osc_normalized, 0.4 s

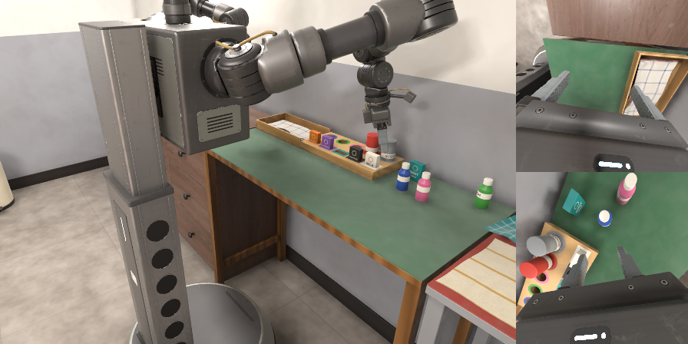R 524 -300 136, 16 -17 -97, -74 -68 -1, 54. L 437 317 167, 0 0 -100, 99 -16 1, 110. Base. Camera -369 -887 547, 53 72 -44, 80 -60 -2

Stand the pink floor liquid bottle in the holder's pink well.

[-0.044, -0.263, -0.013, -0.082, -0.102, 0.368, 0.01, 0.000, 0.000, 0.000, 0.000, 0.000, 0.000, -1.00, 0.000, 0.000, 0.000]
